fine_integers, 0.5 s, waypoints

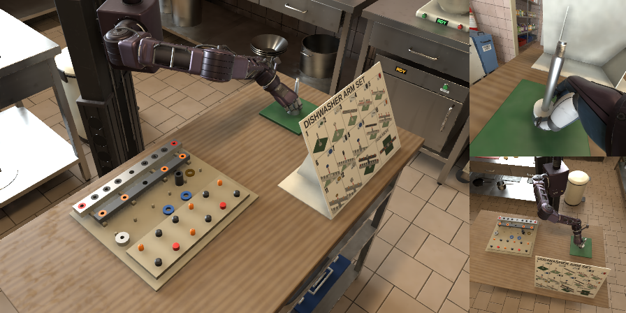R 603 8 41, 32 39 -86, 79 -61 2, 23, tips 13 15 105, 13 64 106, 5 37 62, -8 34 55, -18 33 50. Base. Camera 600 -1227 913, -12 72 -68, 98 18 1
60260,782,4103,-25516,-12535,-6973,2301,1322,1484,10496,1270,6417,10561,534,3673,6158,-804,3432,5478,-1774,3275,4951,0,0,0

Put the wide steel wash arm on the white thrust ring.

60292,838,4085,-25520,-12528,-6961,3588,1308,611,10501,1268,7296,10566,533,3674,6260,-806,3434,5493,-1756,3276,4953,48,14,8
